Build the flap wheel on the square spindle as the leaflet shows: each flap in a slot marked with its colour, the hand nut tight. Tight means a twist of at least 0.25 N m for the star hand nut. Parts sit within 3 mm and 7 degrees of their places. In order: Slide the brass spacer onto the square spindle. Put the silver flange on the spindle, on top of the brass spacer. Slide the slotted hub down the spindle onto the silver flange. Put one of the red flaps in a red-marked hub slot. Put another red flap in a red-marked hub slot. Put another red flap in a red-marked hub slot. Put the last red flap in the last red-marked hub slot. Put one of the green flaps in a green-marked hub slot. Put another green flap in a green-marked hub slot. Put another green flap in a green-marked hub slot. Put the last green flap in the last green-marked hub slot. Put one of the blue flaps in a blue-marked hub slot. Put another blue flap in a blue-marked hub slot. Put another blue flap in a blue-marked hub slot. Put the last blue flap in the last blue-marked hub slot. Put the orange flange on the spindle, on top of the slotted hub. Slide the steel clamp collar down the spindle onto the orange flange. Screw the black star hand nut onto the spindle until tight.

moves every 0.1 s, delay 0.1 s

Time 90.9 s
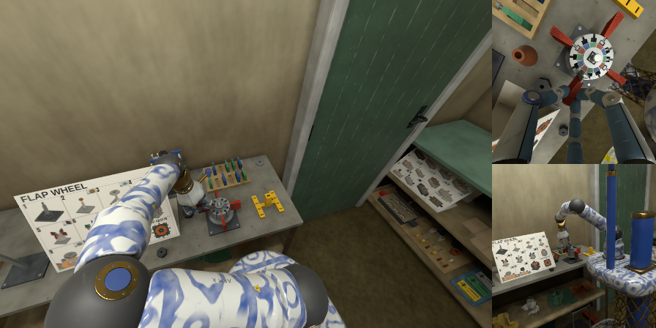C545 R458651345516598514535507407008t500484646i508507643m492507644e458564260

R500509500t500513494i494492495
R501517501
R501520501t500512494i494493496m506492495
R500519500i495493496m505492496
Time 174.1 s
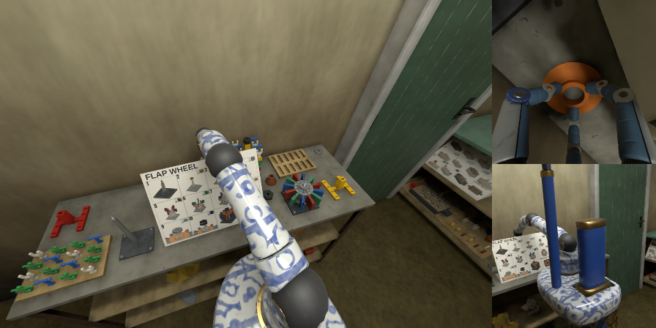C545 R458681405500600497431498428042t500471645i524514645m474515645e485585337

R500486499
R500466500
R500449500
R500440500501500500500
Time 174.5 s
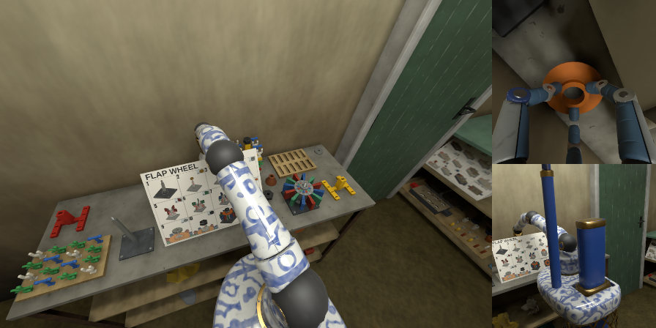C545 R458672405500600497431498428042t500471645i524514645m474515645e486582336

R500438500
R501436499e504480490
R502437499500500500500e504483491
R503437497e506485491
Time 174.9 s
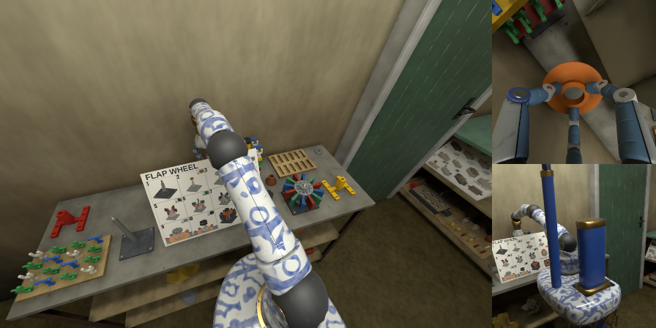C545 R458646405500600498431499428042t500471645i524514645m474515645e488572331

R506437495500500500500
R510440491500500500500
R513445488
R512457489500500500500
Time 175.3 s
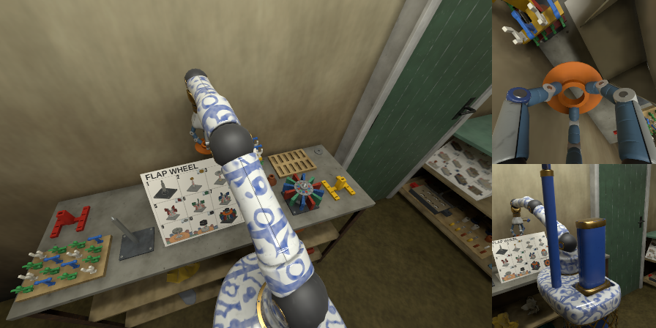C545 R461621402500600499430499428042t500471645i524514645m474515645e491564328

R510470492
R506485495
R502494498
hold
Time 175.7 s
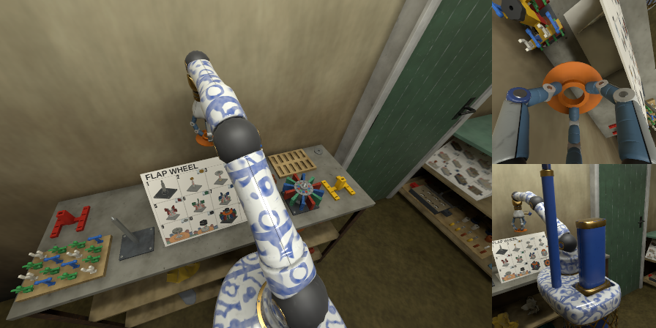C545 R464610399499600500430499428042t500471645i524514645m474515645e494559324

hold
hold
B500496500
B500489500
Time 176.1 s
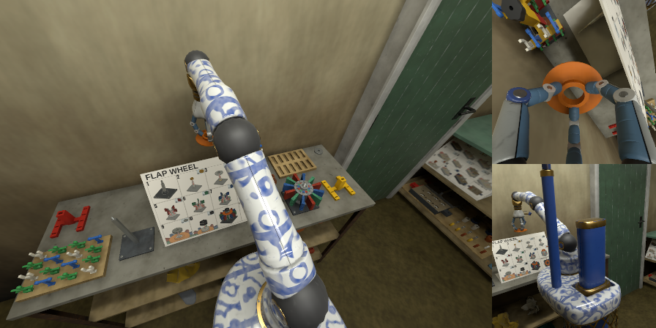C545 R464610399500600499430499428042t500471645i524514645m474515645e494559325

B500480500
B500472500
B500465500
B500458500
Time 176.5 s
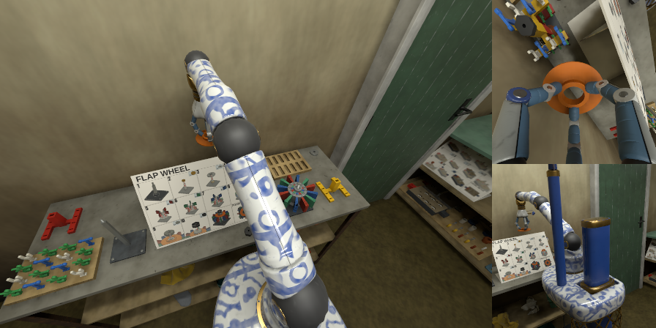C545 R464610399500600499430499428042t500471645i524514645m474515645e492559324

B500451500
B499446500
B499442500
B500439500
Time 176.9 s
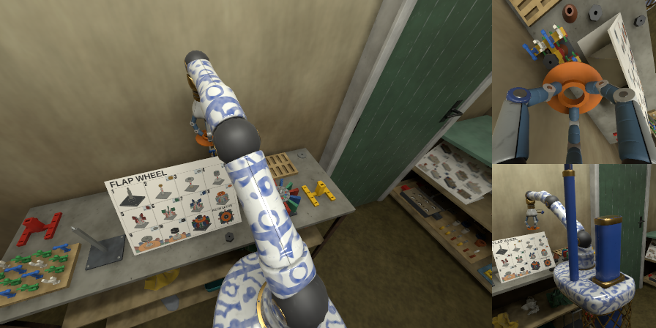C545 R464610399500600499430499428042t500471645i524514645m474515645e491559324

B500437500
B500436500
B500436500
B500438500
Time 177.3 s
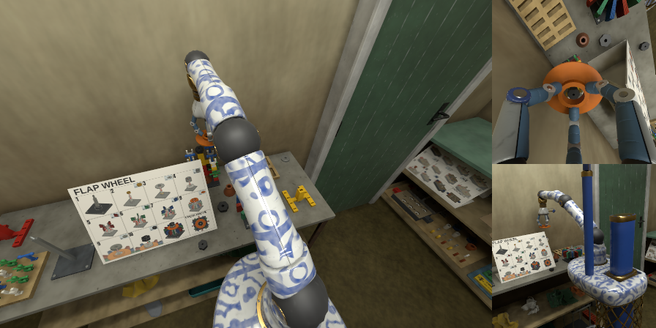C545 R464610399500600499430499428042t500471645i524514645m474515645e491559324

Rt500525489i466482479m534481480 B499441500
B500444500
B500449500
R500500500 B500455500
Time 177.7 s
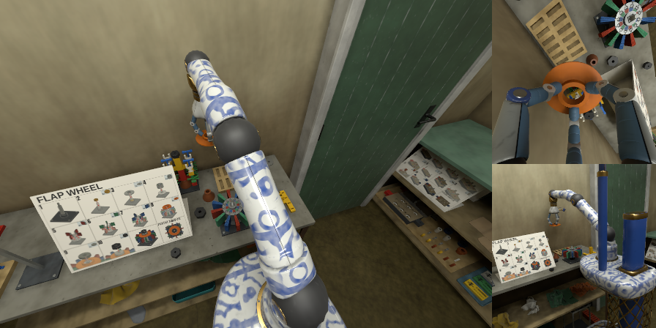C545 R464610399500600499430499428042t500471645i524514645m475515645e491559324

B499462500
B500469500
B500477500
B500486500
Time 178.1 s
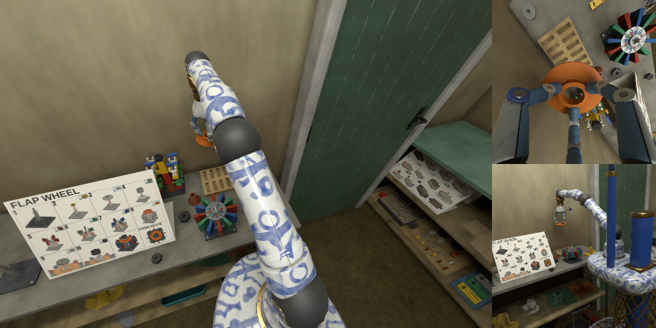C545 R464610399499600499430499428042t500471645i524514645m475515645e493559324

B500494500
hold
hold
hold
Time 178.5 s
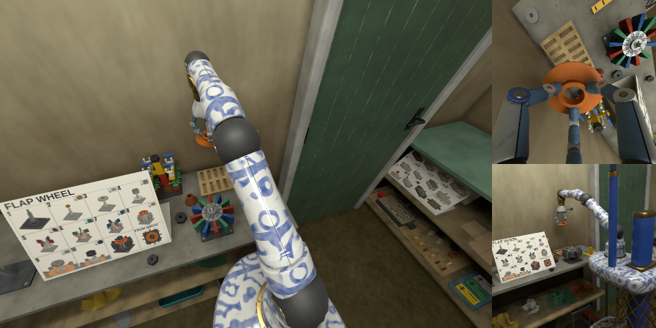C545 R464610399500600499430499428042t500471645i524514645m475515645e494559324

hold
hold
R500504490500500499500
R501510477500500498500
R501516461499500497500
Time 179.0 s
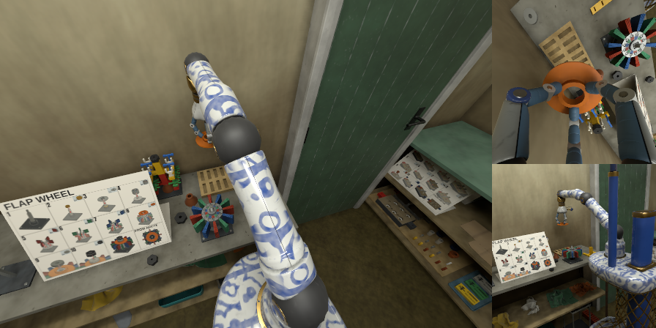C545 R464612396500600499430500428042t500471645i524514645m475515645e494558323

R502521450499500497500
R502525444499500497500
R502526441499500496500
R502527441498500495500
